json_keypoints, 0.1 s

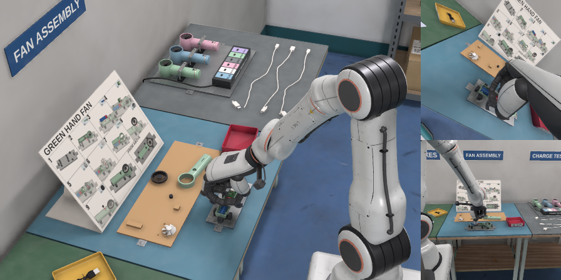R 441 -239 828, 1 0 -100, 100 -7 1, 0, tips 22 57 150, 28 72 152, 9 62 98, -14 58 88, -30 56 79. Base. Camera 152 858 2018, 22 -73 -64, -96 -26 -2
{"arm": {"points": [440.6, -239.5, 948.0, 431.4, -238.4, 828.0, 451.3, -239.9, 828.1], "thumb": [22.0, 56.7, 150.3], "index": [27.5, 71.8, 151.7], "middle": [9.4, 61.8, 98.4], "ring": [-13.9, 57.8, 87.8], "little": [-30.4, 56.1, 79.1]}, "base": [0.0, 0.0, 0.000]}

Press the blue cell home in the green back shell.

{"arm": {"points": [439.2, -237.9, 933.7, 428.6, -237.7, 813.7, 448.6, -239.1, 813.6], "thumb": [23.9, 54.9, 154.5], "index": [26.5, 75.2, 157.5], "middle": [9.3, 62.3, 105.3], "ring": [-14.3, 57.3, 94.0], "little": [-30.1, 55.4, 84.5]}, "base": [0.1, 0.2, 0.000]}
